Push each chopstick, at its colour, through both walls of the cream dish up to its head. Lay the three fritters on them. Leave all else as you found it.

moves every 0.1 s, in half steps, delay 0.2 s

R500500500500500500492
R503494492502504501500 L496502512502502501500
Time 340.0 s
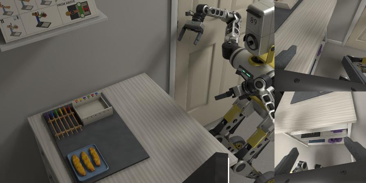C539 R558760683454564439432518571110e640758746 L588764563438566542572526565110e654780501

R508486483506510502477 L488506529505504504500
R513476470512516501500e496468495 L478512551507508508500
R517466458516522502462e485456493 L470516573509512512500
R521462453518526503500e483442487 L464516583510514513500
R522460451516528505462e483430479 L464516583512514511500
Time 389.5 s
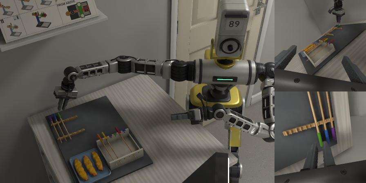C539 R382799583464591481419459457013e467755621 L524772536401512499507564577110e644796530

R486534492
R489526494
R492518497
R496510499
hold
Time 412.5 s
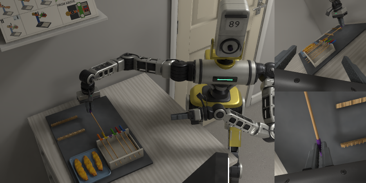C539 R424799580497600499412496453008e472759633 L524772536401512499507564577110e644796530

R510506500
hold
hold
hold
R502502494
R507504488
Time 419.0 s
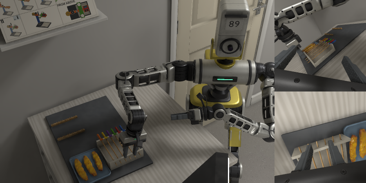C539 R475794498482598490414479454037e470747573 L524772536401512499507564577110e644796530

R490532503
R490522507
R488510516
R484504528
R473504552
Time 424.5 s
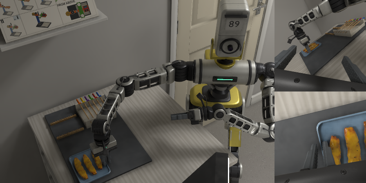C539 R449808499504600491412500453014e471752571 L524772536401512499507564577110e644796530

hold
hold
R500502500500500500486
hold
hold
hold
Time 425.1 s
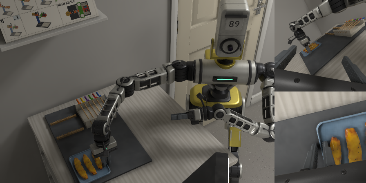C539 R449808499504600491412500452003e471752571 L524772536401512499507564577110e644796530

hold
R506502502
R514502508
R529502515
R540502523
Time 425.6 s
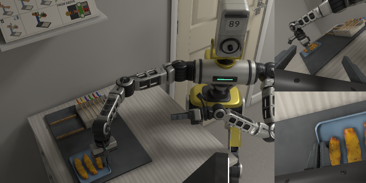C539 R450808499504600491412500452004e470752573 L524772536401512499507564577110e644796530

R549502528
R551502529
R551502529
R548502526
R537502521
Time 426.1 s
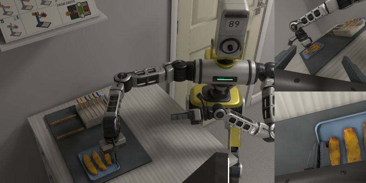C539 R461808505504600491412499452004e467753583 L524772536401512499507564577110e644796530

R523502513501500498510
R511502506501500498506
hold
hold
R500500500
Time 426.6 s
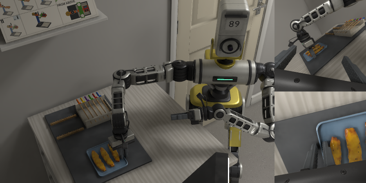C539 R468808509504600491412500452009e466753586 L524772536401512499507564577110e644796530

R499490502
R498478503498500499510
R489464504494500498500
R475454506492500497519
R456452509488498493500
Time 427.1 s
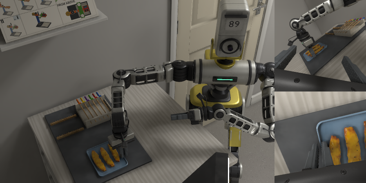C539 R468805510505599490412500452020e466752587 L524772536401512499507564577110e644796530

R443458509483498489500
R432474511480500487500
R427488510477498487500
R438498508482498491500
R456500504486500495500
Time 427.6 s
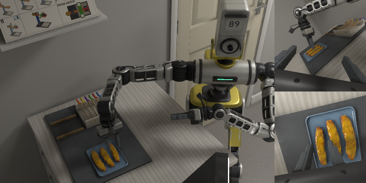C539 R453795512514596476412500452036e465752595 L524772536401511499507564577110e644796530

R477500500492500497500
R492500501
hold
hold
hold
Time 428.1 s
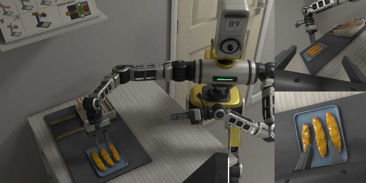C539 R445795513518593468413500451036e465752596 L524772536401512499507564577110e644796530

R504512495
R506526489
R509538484
R508542483
R508538486
R506532489
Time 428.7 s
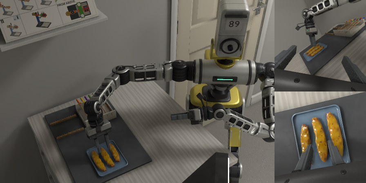C539 R446801511518593468413500451036e465753594 L524772536401512499507564577110e644796530

R504522491
R504514495
hold
hold
R500500500500502500497
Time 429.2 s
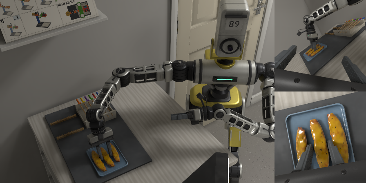C539 R448808508518593468413500451036e465754593 L524772536401512499507564577110e644796530

R498500499500502500496
hold
R500500500500500500497
hold
R500500500500500500497
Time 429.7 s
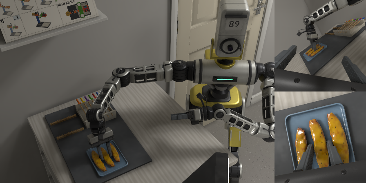C539 R448808508518593468412500452030e465754593 L524772536401512499507564577110e644796530

hold
hold
R500498500
R500484500
R500470503
R495458516500508500500
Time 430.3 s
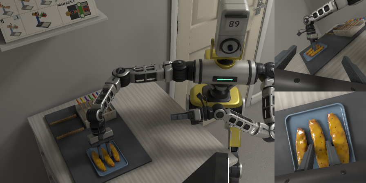C539 R448807508518593468412500452028e465754593 L524772536401512499507564577110e644796530

R490454533500518500500
R485456546500526500500
R482464559500532500500
R480470565500534500500
R479478567500536500500e507508566 Le500500500
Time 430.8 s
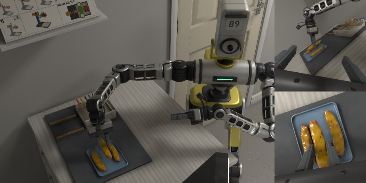C539 R445796516512593465406500466028e465752604 L524772536401511499507564577110e644796530

R480486565500536500500
R480494565498534499500
R479498567501534498500
R479500567501536498500
R480500565500536500500
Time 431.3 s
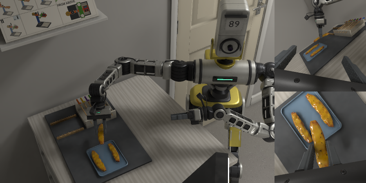C539 R440792535500593462400500499028e468754622 L524772536401512499507564577110e644796530

R479498567500534500500e521514551
R479498567500534500500e520512546
R479500567500534500500e524504548
R481500568502536501500e523502543
R481500568500536500500e526506542
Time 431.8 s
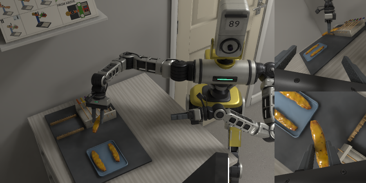C539 R434791553488593464405500533028e474756637 L524772536401512499507564577110e644796530

R479502567500534500500
R479502567500534500500
R481502568501536498500
R479502570501536498500e526504532
R481502568500534500500e525506529
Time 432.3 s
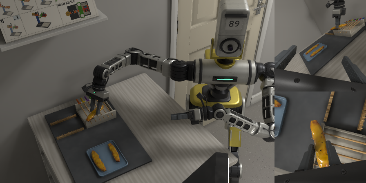C539 R428792572476593471422500562028e481757648 L524772536401512499507564577110e644796530

R481502568502534501500e527500531
R483504565502534501500e525498527
R484510558500530500500e523506523
R488520539500520500500
R495528519500510500500
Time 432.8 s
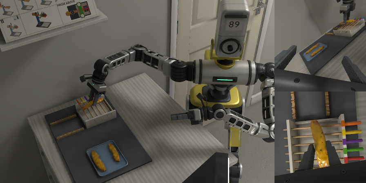C539 R423792591468593480446500584028e488758655 L524772536401511499507564577110e644796530

R498524506
R499514502
R500506500
hold
hold
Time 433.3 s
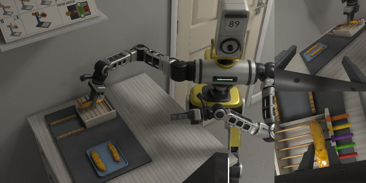C539 R422798595467593482452500588028e489759656 L524772536401512499507564577110e644796530

hold
R501500498500500500505
hold
R500500500
R500488500
